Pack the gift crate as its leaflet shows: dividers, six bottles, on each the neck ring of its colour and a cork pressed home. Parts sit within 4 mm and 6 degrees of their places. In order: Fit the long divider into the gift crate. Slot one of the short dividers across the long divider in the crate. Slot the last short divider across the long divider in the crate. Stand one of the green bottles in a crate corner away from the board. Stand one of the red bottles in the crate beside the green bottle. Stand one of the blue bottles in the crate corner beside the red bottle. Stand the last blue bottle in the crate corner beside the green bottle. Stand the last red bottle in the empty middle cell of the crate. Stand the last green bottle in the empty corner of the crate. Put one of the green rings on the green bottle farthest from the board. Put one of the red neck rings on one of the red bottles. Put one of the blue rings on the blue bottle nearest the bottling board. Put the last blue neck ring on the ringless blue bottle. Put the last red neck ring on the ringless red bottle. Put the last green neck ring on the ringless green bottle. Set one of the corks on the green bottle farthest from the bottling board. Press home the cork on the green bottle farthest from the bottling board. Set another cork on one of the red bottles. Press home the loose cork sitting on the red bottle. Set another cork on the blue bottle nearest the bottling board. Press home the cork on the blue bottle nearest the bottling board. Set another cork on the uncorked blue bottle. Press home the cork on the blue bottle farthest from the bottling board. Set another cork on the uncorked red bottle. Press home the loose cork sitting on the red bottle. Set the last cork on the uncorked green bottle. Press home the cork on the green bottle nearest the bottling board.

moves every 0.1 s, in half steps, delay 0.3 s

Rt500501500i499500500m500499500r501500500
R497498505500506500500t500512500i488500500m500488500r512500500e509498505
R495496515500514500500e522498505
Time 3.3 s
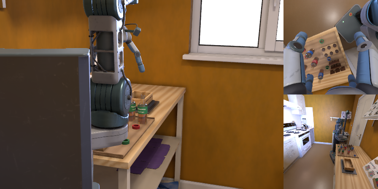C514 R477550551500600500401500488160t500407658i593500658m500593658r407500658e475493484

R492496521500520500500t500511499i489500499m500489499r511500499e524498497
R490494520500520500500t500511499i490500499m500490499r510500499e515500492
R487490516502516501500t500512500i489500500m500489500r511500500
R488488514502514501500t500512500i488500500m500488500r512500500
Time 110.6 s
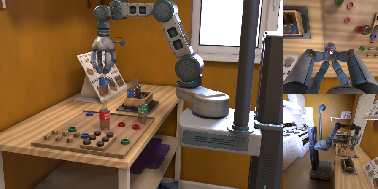C514 R457569654499600500412499452016t500482657i518500658m500517658r482500657e525500630

R567464581
R568470582
R570476583
R571482585
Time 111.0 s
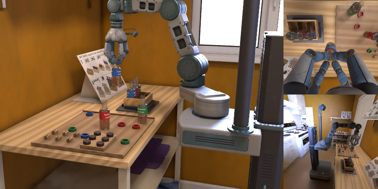C514 R471560671499600500412499452016t500482657i518500658m500517658r482500657e534498635

R571488585
R569494585e506504523
R567494584e487504512
R563496579501500498500e477506511
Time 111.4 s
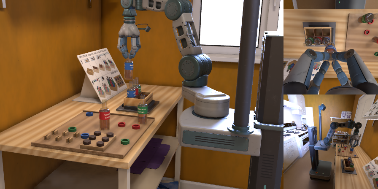C514 R487556688500600500412499452016t500482657i518500658m500517658r482500657e540499641

R560498576e486512524
R552510565e497514532
R535538547e503510524
R516564526e503504513
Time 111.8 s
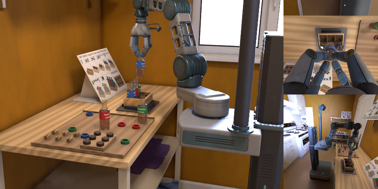C514 R501557705500600500412500452016t500482657i518500658m500517658r482500657e539499644

R504584509e498502504
R502582501e497502501
R501562498e497502501
R498536499e497500501
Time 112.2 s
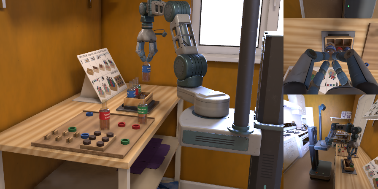C514 R508567714500600499412500452016t500482657i518500658m500517658r482500657e540501649

R498514499e497500501
R498502499
hold
hold
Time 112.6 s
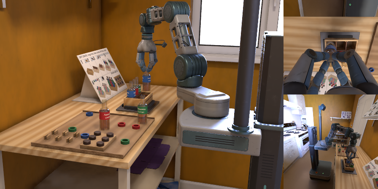C514 R508579714500600500412500452016t500482657i518500658m500517658r482500657e539502650

R499500497
R498502495
R496506494
R497508496
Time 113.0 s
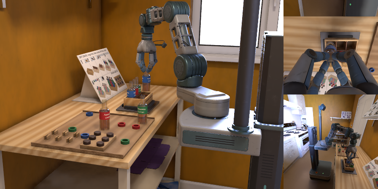C514 R508579714500600500412500452016t500482657i518500658m500517658r482500657e539502650

R498510499
R500510500
R501510498
R501510498
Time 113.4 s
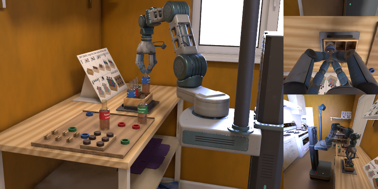C514 R507581713500600500412500452016t500482657i518500658m500517658r482500657e539501649

R500510500
R500510500
R500510500
R500510500
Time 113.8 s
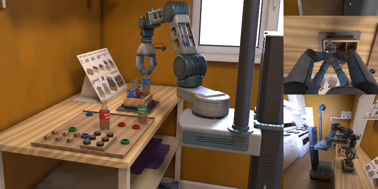C514 R507583713500600500412500452016t500482657i518500658m500517658r482500657e538502650

R500510500
R500510500
R500510500
R500510500m500480489r517500491
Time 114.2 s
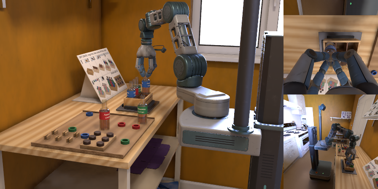C514 R507586713500600500412500452016t500482657i518500658m500517658r482500657e538502650

R500510500
R501510498
R501510498
R500510500
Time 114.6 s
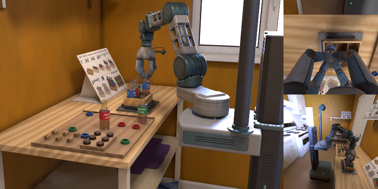C514 R507588713500600500412500452016t500482657i518500658m500517658r482500657e538502651

R500510500
R500510500
R500510500
R500510500
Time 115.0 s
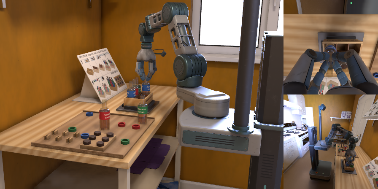C514 R507591713500600500412500452016t500482657i518500658m500517658r482500657e538503651

R500510500
R501510498
R501508498
hold
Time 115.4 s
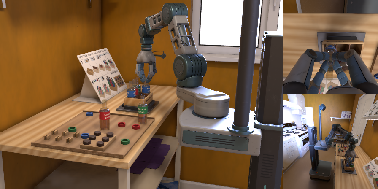C514 R507593713500600500412500452016t500482657i518500658m500517658r482500657e537503652

R498504499
hold
hold
R500498500
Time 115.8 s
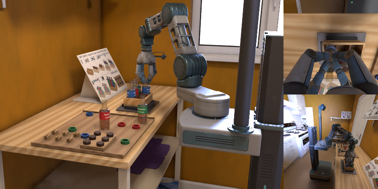C514 R507594713500600500412500453016t500482657i518500657m500517658r482500657e537503652

hold
R500500500
hold
Rt500508496i487500493m500486493r512500494
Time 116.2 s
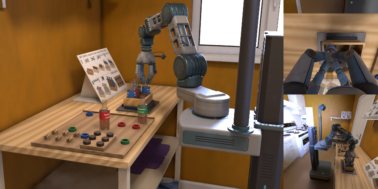C514 R507594713500600500412500452016t500482657i518500658m500517658r482500657e537503652

Rt500502499i496500498m500496498r504500498
R500500500t500499500i501500500m500501500r499500500
Rt500497500i503500500m500503500r497500500
Rt500495500i506500500m500506500r495500500
